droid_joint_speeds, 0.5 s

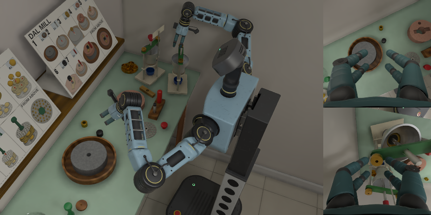R joints 132 71 -120 93 -76 91 93, 486 -402 262, 14 7 -99, -28 96 3, 34, tips 19 -25 131, 19 25 131, -19 25 131, -19 -25 131. L joints 112 81 -88 128 -94 81 -59, 466 282 300, 55 -7 -83, -27 -96 -10, 39, tips 18 27 131, 19 -28 131, -19 -27 131, -19 27 131. Torso joints 731. Base. Camera -149 1011 1386, 31 -61 -73, -87 -49 4

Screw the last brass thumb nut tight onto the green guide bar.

[-0.17, -0.11, 0.13, -0.18, 0.17, 0.26, -2.23, 0.69, 0.000, 0.000, 0.000, 0.000, 0.000, 0.000, 0.000, 0.000, 0.000, 0.000, 0.000, 0.000, 0.00, 0.00, 0.00, 0.00, 0.00, 0.00, 0.00, 0.65, 0.000, 0.000, 0.000, 0.000, 0.000, 0.000, 0.000, 0.000, 0.000, 0.000, 0.000, 0.000, 0.001, 0.000, 0.000, 0.000]
